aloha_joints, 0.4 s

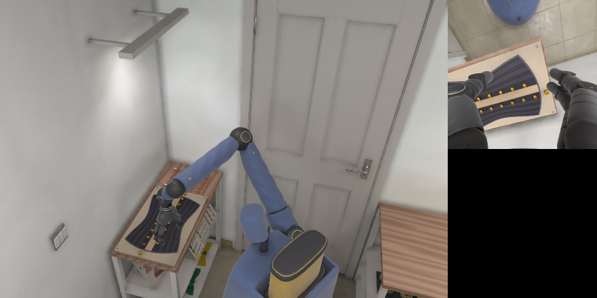R joints 138 6 -98 109 -69 44 100, 518 186 160, -1 1 -100, -13 99 1, 112, tips 0 -71 177, 15 63 178, -15 63 178. Torso joints 333. Base. Camera -626 909 1678, 58 -56 -59, -69 -72 1
[2.404, 0.102, -1.703, 1.894, -1.210, 0.772, 1.748, 0.73, 0.000, -0.071, 0.177, 0.015, 0.063, 0.178, -0.015, 0.063, 0.178, 0.333, 0.000, 0.000, 0.000]

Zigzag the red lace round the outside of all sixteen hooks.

[2.398, 0.172, -1.844, 1.850, -1.206, 0.743, 1.494, 0.53, 0.000, -0.057, 0.177, 0.015, 0.044, 0.174, -0.015, 0.044, 0.174, 0.334, 0.000, 0.000, 0.000]
